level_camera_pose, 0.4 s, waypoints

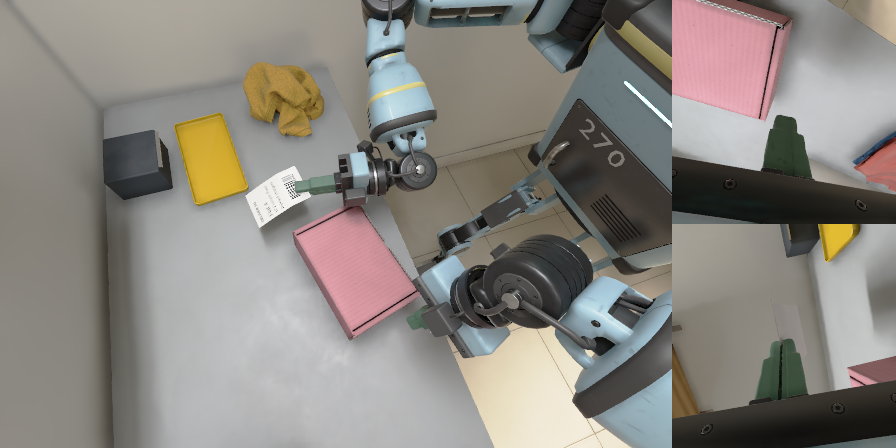R -38 497 300, -99 11 -12, 11 99 4, 0. L 146 479 64, -27 96 -5, 52 10 -85, 0. Base. Camera 646, 5 91 42, 100 -5 0
R490624325401511488511599504000 L537620266473596495552510415000 B500500500

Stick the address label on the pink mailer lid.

R521627307402502481502600500001
